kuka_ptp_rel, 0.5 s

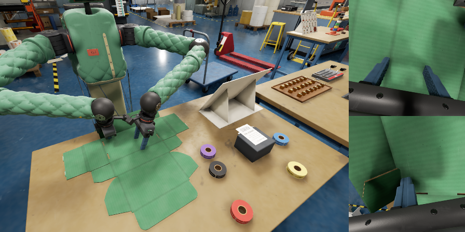R joints 88 37 -95 100 102 -93 -30, 724 -117 21, -30 -2 -95, 95 4 -30, 0. L joints 90 31 -100 94 99 -62 -29, 823 -1 17, 1 -35 -94, -100 -3 0, 70. Torso joints 556. Base. Camera 1384 -136 611, -68 39 -62, 49 87 1

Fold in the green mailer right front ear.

R: PTP_REL {A1 0.91, A2 3.31, A3 -0.24, A4 0.76, A5 -8.47, A6 4.96, A7 -1.58}
R: GRIP(35.0)
L: PTP_REL {A1 -0.25, A2 -0.06, A3 -0.14, A4 -0.08, A5 -0.22, A6 0.25, A7 -0.01}
L: GRIP(70.0)
SET_torso({t1 4.6})
